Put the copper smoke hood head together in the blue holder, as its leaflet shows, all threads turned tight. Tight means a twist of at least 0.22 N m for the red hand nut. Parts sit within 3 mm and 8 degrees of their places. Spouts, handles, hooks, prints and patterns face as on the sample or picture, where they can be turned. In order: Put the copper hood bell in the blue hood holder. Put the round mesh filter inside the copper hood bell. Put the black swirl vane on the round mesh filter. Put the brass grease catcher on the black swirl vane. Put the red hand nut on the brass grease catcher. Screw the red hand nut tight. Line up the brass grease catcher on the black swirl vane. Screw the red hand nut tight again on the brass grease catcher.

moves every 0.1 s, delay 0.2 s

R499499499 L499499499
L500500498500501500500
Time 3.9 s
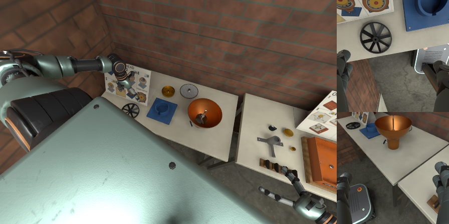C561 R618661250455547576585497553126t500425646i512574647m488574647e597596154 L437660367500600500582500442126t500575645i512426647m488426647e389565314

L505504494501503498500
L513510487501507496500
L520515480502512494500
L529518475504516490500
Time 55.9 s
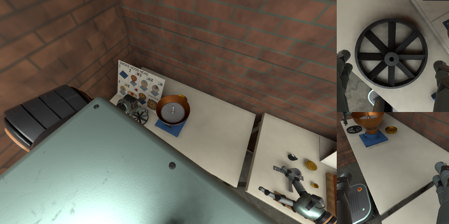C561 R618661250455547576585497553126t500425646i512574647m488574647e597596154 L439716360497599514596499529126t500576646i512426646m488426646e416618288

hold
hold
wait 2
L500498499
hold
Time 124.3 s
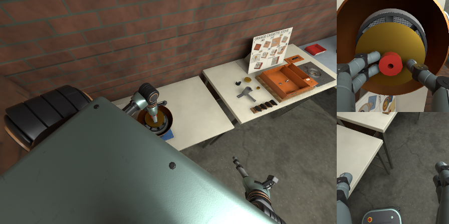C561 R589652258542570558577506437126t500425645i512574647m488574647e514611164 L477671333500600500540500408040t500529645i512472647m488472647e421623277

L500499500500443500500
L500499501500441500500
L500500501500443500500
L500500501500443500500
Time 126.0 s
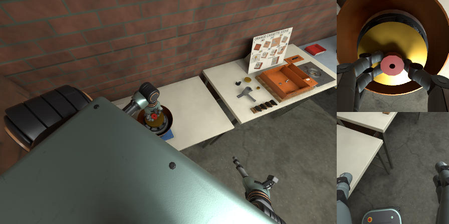C561 R589652258542570558577506437126t500425645i512574647m488574647e514611164 L477671334500600500585500552027t500523646i512477648m488479647e422623278

L501499498500543500500t500485495i500513496m500510497
L501499498500552499500
L500499498500556499500i500514496
L500500498500557500500t500483493i500516495m500512496
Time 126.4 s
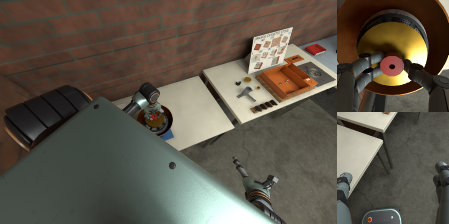C561 R589652258542570558577506437126t500425645i512574647m488574647e514611163 L477671334500600500599500511025t500522645i512478646m488480646e423623277

L500500498500557500500t500480492i500518494m500514495
L500500497500557499500t500479492i500519494m500515495
L500500497500556499500
L499500498500557500500t500480492
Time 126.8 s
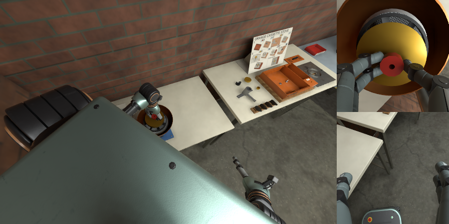C561 R589652258542570558577506437126t500425645i512574647m488574647e514611163 L477671333500600500574500433025t500521645i512478646m488480646e423623277

L499500498500556500500
L499500498500557500500
L499500498500557500500
L499500499500557500500
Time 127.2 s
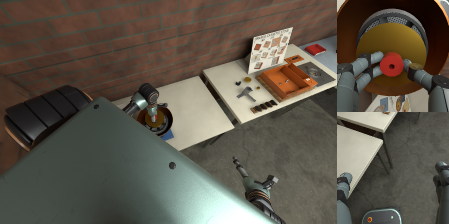C561 R589652258542570558577506437126t500425645i512574647m488574647e514611163 L477671333500600500500500400025t500521645i512478646m488480646e422623277

L499500499500558500500
L499500499500557501500
L499500499500556501500
L499500499500556500500
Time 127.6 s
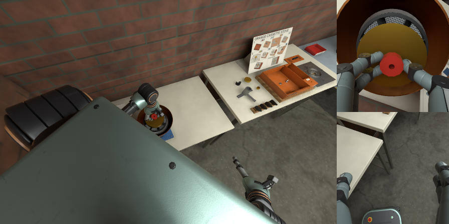C561 R589652258542570558577506437126t500425645i512574647m488574647e514611163 L476671333501600500424501435025t500521645i512478646m488480646e420622277

L499500499500557500500
L500500499500557501500
L500500500500557501500
L500500500500557500500
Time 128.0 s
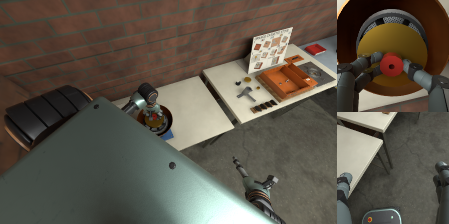C561 R589652258541570558577506437126t500425645i512574647m488574647e514611163 L476671334501600500401501512025t500521645i512478646m488480646e420622278

L500500500500557500500
L500500499500557500500
L500500499500557500500
L501500499501556500500
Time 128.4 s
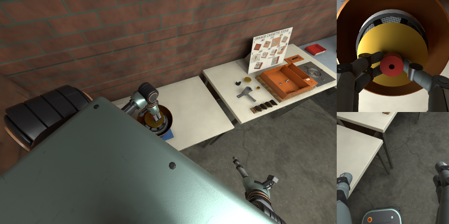C561 R589652258541570558577506437126t500425645i512574647m488574647e514611163 L476671334501600500444501583025t500521645i512478646m488480646e421622278

L501500499501556500500
L500500499500549500500
L500500499500541500500
L500500499501525500500
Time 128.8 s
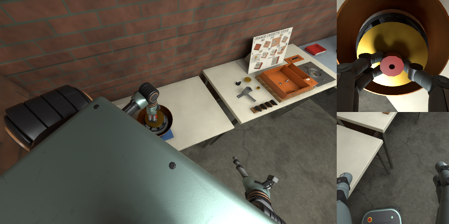C561 R589652258541570558577506437126t500425645i512574647m488574647e514611164 L477672334500600500524500597025t500521645i512478646m488480646e422623278

L500500499501510500500
L499500499500502500500
hold
hold
